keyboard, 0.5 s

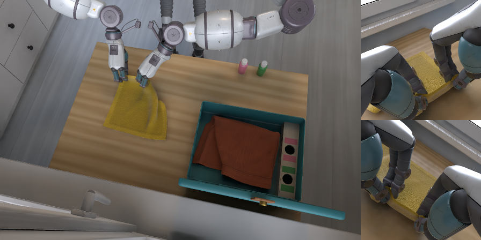R -284 1064 644, 5 99 -12, -12 -11 -99, 0, tips 21 50 152, 25 72 155, 5 70 154. L -203 1060 623, -34 94 1, 45 15 88, 0, tips 23 -54 151, 28 -71 155, 5 -66 153. Camera 1873, -4 93 37, 100 4 0

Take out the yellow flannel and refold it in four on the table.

R> w1 thumb -4 -34 14 index 1 24 10 middle 0 12 4 L> d1 f1 w1 thumb -4 35 15 index 1 -24 10 middle 0 -13 6
